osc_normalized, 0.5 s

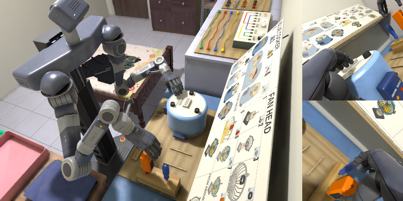R 479 -229 260, 1 -3 -100, 100 8 1, 70, tips 15 4 124, 21 89 125, 4 89 125, -12 90 122, -28 91 108. L 430 195 166, 50 -50 -71, -51 50 -70, 84, tips 15 3 124, 21 -97 125, 4 -97 125, -12 -97 122, -27 -96 107. Base. Camera 758 -603 1003, -37 60 -71, 90 42 -10

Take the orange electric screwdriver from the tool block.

[0.005, -0.060, 0.000, 0.048, 0.018, -0.074, -0.47, 0.000, 0.000, 0.000, 0.000, 0.000, 0.000, 0.000, 0.000, 0.000, 0.000, 0.000, 0.000, 0.000, 0.000, 0.000, 0.000, -0.003, -0.002, 0.000, 0.000, 0.000, -0.76, 0.000, 0.000, 0.000, 0.000, 0.000, 0.000, 0.000, 0.000, 0.000, 0.000, 0.000, 0.000, 0.000, 0.000, 0.000, 0.000, 0.000, 0.000]
